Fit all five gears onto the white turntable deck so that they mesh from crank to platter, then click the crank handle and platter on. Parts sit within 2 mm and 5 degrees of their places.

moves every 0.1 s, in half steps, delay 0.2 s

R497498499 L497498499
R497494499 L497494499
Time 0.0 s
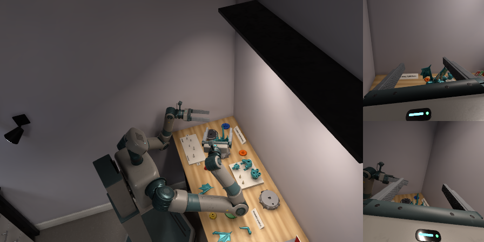C544 R517795533521510597598494480128e533864448 L505830599599512490496461408128e409900609

R497486499e498492501 L497486499e500488500
R497472499e498478501 L497472499e499476498
R497458499e497464499 L497458499e499460498
R496444499e500450500 L497444499e503448501
R497434499e503440503 L497434499e508440504
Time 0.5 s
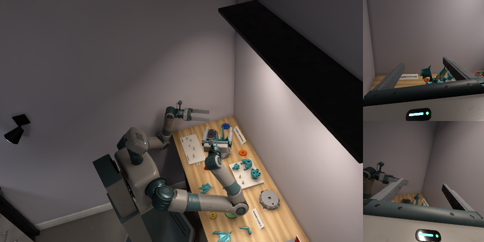C544 R517793533520510597598494480128e533862448 L505828599599512490496461408128e409899609

R497434499e501440504 L497436499e505440503
R497436499e501442502 L497436499e505440503
R497440499e501446502 L497438499e503442501
R497444499e498450501 L497442499e500446500
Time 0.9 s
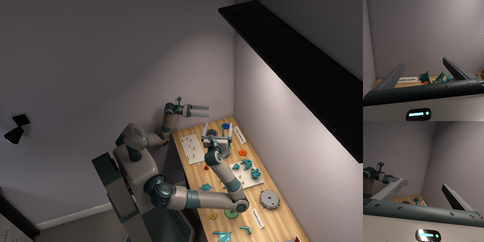C544 R517783533520510597598494480128e533853448 L505818599599512490496461408128e410890610

R497444499e498450501 L497444499e499446498
R497444499e498450501 L497444499e499446498
R497442499e498448501 L497442499e499446498
R497442499e498448501 L497442499e499446498
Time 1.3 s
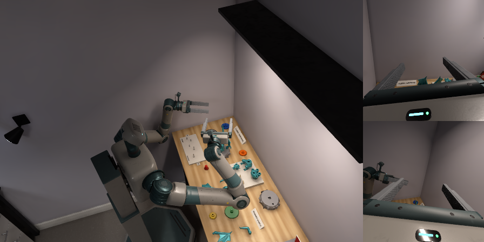C544 R517774533520510597598494480128e533843448 L505809599599512490496461408128e410880610

R497442499e498448501 L497442499e499444498
R497442499e498448501 L498442501e499444498
R497442499e498448501 L498440501e499444498
R497442499e497448499 L498442501e499444498
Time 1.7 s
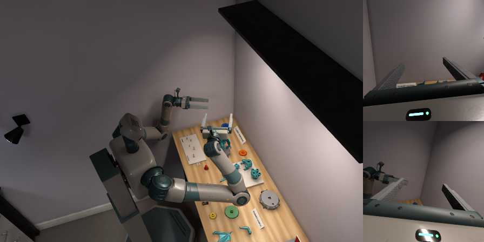C544 R517765533520510597598494480128e533834448 L505800599599512490496461408128e410871610

R497444499e497450499 L497444499e499446496
R497452499e495458497 L497452499e494454494
R496464499e493472498 L497464499e493466492
Le494480494
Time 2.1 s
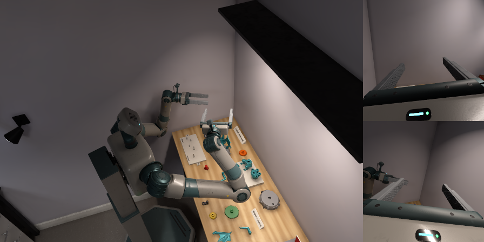C544 R517756533520510597598494480128e533825448 L505791599599512490496461408128e410862610

hold
hold
hold
B500499500
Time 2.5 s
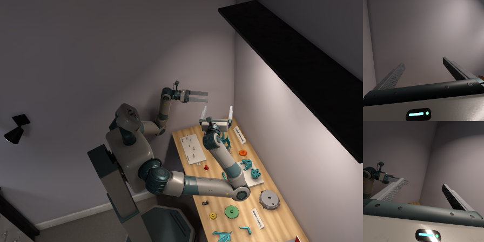C544 R517752533521510597598494480128e533821448 L505787599599512490496461408128e409858609

R497496499 B499493501
B497481502
B495468503
B494456504
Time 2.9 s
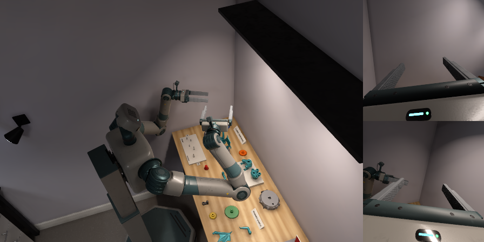C544 R517752533520510597598493480128e533821447 L505787599599512490496461408128e409858608

B493447505
B492440506
L499498498 B491437507
B491436507
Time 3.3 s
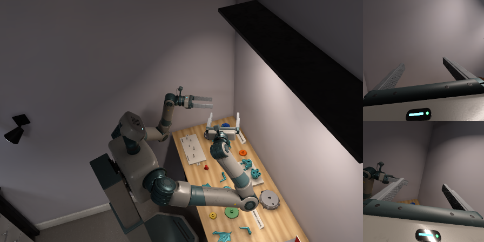C544 R525752515519510598598494481128e541821432 L512787581599512491497461408128e415857593

B492437507
B492441506
B493447505
B494456504
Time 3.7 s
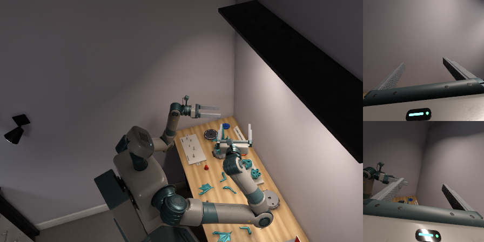C544 R536752493517510598598494483128e553821411 L522787559599512494499461408128e424858568

B496468504
B497481502
B499492501
hold
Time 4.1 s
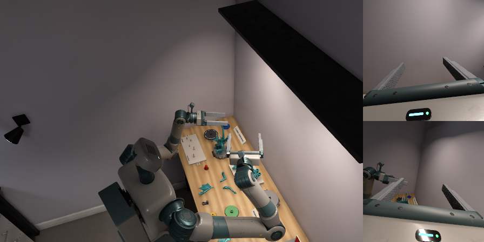C544 R543752479516509598599494485128e562821396 L529787544599512495500462408128e431858551

hold
hold
hold
hold
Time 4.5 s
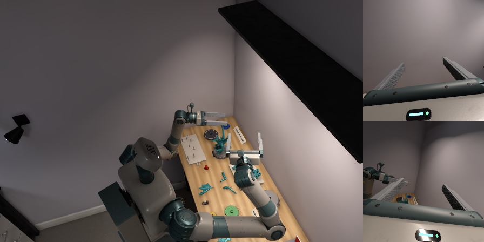C544 R543752480516510598599494485128e563821395 L528787545599512495500461408128e432858550

hold
hold
hold
L497498499
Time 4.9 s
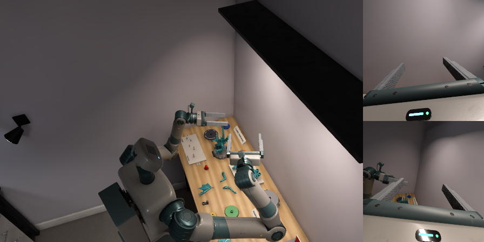C544 R543752479516510598599494485128e563821394 L529787544599512495500461408128e432858549

L499500492501502502500
L505502484499504504500e503492508
L509504472500506506500e505484515
L514510461499508511500e505476521
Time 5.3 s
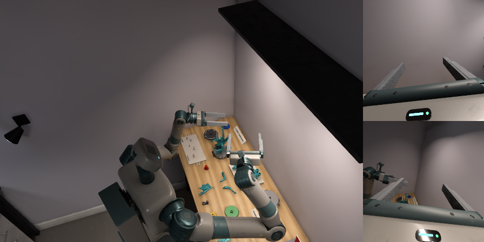C544 R543752479516510598599494485128e563821394 L529787543599513494500461408128e432857549

L519516451499508515500e508468529
L521524442500510519500e508460535
L521534436499510523500e507452540
L520544434501510527500e506446544
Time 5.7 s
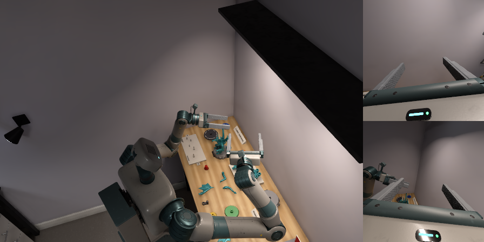C544 R543752479516510598599494485128e563821394 L532789537598519490499461408128e433854553

L516556435501508534500e506438549
L511568439500506538500e503432552
L504580448501502540500e501428552
L495592461502498544500e495424554
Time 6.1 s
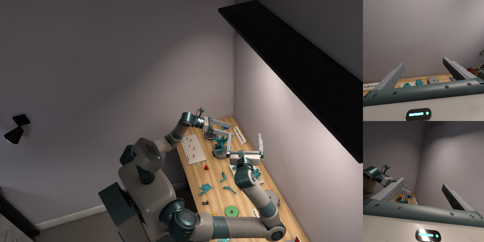C544 R543752479516510598599494485128e563821394 L535797527593534486500461408128e434846559

L485602475505494545500e493422553
L478608491505488547500e490418552
L467612509505484547500e485418549
L458612527505478547500e482418546
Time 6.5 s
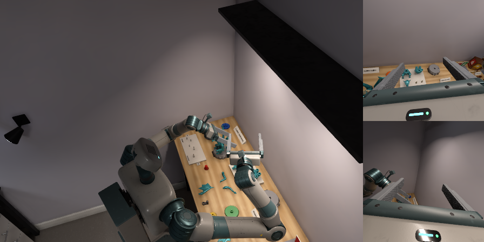C544 R543752479516510598599494485128e563821394 L535812521583555488511463408128e434834568

L449610543507474546500e479420543
L441606556508470544500e475422540
L435600564510468541500e474426536
L429592572509466539500e471432533
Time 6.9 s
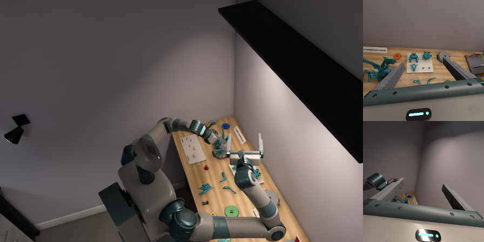C544 R543752479516510598599494485128e563821394 L529830525567575499531471409128e431822576

L428580575510466535500e472436529
L428570575510466530500e472442524
L429560572509468527500e475450519
L434548567510470522500e476458517
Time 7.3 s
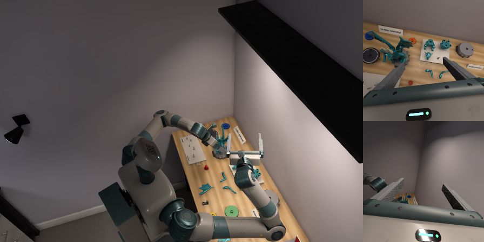C544 R543752479516510598599494485128e563821394 L518845536548586514552484416128e426810581

L441538558508474518500e479464513
L451528548507478515500e484470510
L462522536506484511500e489478506
L472512524503488508500
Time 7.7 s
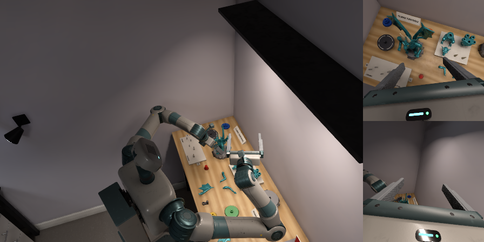C544 R543752479516510598599494485128e563821394 L508853547534590525566495425128e421803584

L483506512502494506500
hold
hold
hold
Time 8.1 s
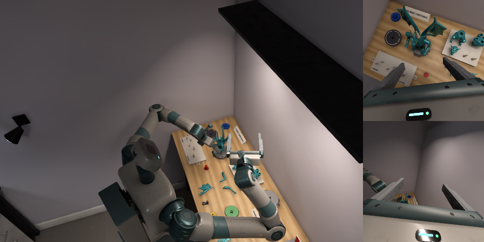C544 R543752479516510598599494485128e563821394 L504856551529591529571500430128e419800585

hold
hold
L499498496
L499496496
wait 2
L497498499
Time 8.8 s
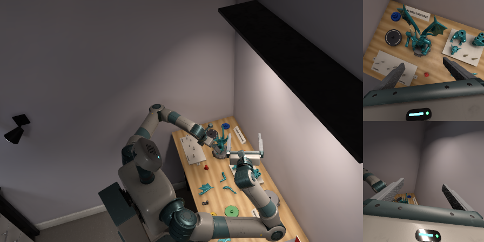C544 R543752479516510598599494485128e563821394 L504856551528591529571500430128e419800585

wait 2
L494520468500500500460
L488542441500500500460
L473572420500500500460
L455590422501500497460
L436602441501502497460e483568487
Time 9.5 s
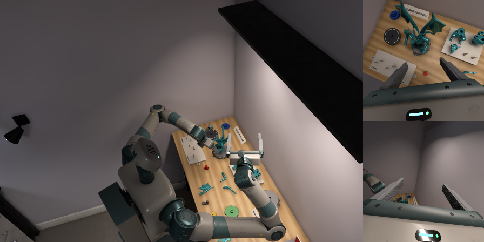C544 R543752479516510598599494485128e563821394 L503858547528592529571500430092e421802584

L425604466500502500479
L442596490500502500500
L468582505
L489554506
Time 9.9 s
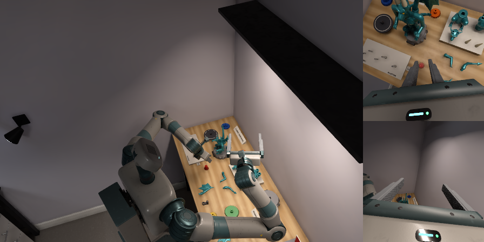C544 R543752479516510598599494485128e563821394 L495874537529591529571500429033e421813582

L497528505
hold
hold
hold
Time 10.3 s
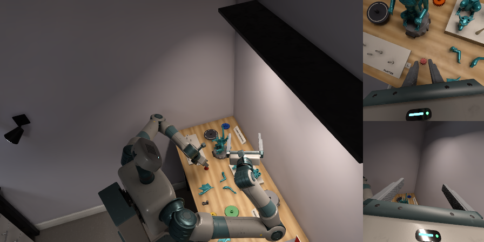C544 R543752479516510598599494485128e563821394 L491884538529591529570500429033e416818581

L501514504
L507530508
L511542513
L511544513e498514494
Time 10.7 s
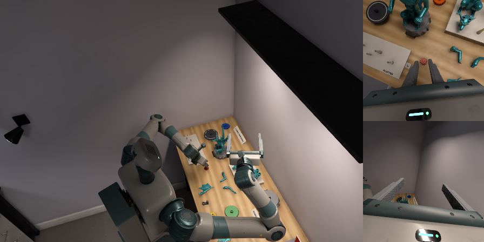C544 R543752479516510598599494485128e563821394 L491886538529591529570500429033e415819581

L510538511e499510496
L510530509
hold
L501508502
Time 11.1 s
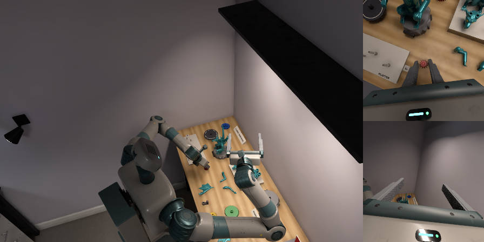C544 R543752479516510598599494485128e563821394 L493893540529591529570500429033e414821580

hold
hold
hold
L499498498500500500468
hold
